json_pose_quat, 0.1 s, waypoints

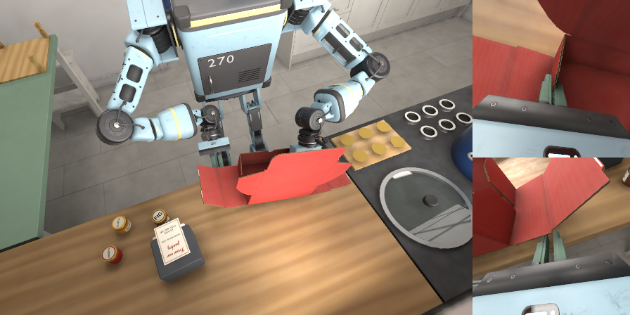R 402 -152 865, 82 -4 -58, -4 -100 1, 10. L 509 134 864, 57 -17 -80, -4 -98 18, 2. Base. Camera 866 -161 1629, -55 9 -83, 25 97 -6
{"right": {"position": [0.402, -0.152, 0.865], "rotation": [0.013, 0.887, -0.018, 0.460], "gripper": 0.010}, "left": {"position": [0.509, 0.134, 0.864], "rotation": [0.091, 0.950, 0.009, 0.300], "gripper": 0.002}, "base": [0.000, 0.000, 0.000]}

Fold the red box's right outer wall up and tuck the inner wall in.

{"right": {"position": [0.404, -0.148, 0.868], "rotation": [0.013, 0.888, -0.017, 0.459]}, "left": {"position": [0.508, 0.130, 0.862], "rotation": [0.043, 0.952, -0.006, 0.304], "gripper": 0.000}, "base": [0.000, 0.000, -0.001]}
